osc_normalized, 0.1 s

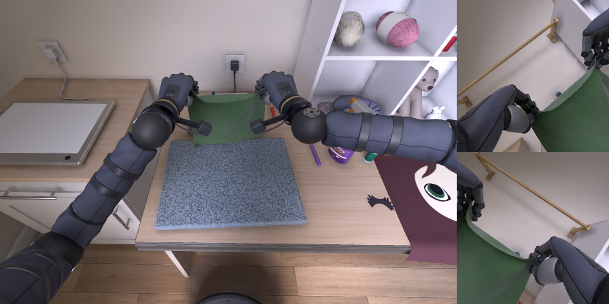R 651 -95 999, 68 19 -70, 68 19 71, 0, tips 16 49 121, 23 58 126, 4 53 124, -13 50 122, -27 52 109. L 643 99 1000, 70 -13 -70, -69 13 -71, 0, tips 16 -50 120, 21 -57 126, 4 -53 124, -13 -51 122, -27 -53 110. Base. Head 0 50. Camera 127 0 1367, 64 0 -77, 0 -100 0

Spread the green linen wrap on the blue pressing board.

[0.000, 0.000, 0.000, 0.000, 0.000, 0.000, 1.00, 0.000, 0.000, 0.000, 0.000, 0.000, 0.000, 0.000, 0.000, 0.000, 0.000, 0.000, 0.000, 0.000, 0.000, 0.000, 0.000, 0.000, 0.000, 0.000, 0.000, 0.000, 1.00, 0.000, 0.000, 0.000, 0.000, 0.000, 0.000, 0.000, 0.000, 0.000, 0.000, 0.000, 0.000, 0.000, 0.000, 0.000, 0.000, 0.000, 0.000, 0.000, 0.000]
